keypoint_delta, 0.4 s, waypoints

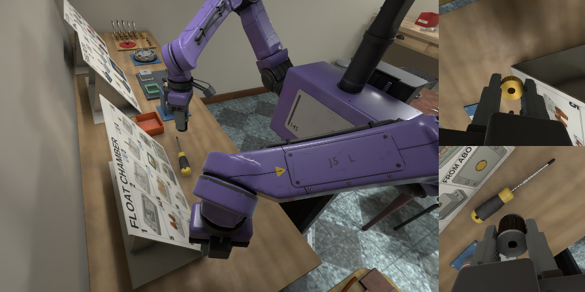R -78 440 548, 0 100 -1, 14 1 99, 33. L 33 429 159, 0 100 0, -100 0 4, 26. Base. Camera 603, 7 70 71, 100 -9 0

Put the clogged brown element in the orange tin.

R388544618500499508499499496 L500500500506500500495500500 B500500500
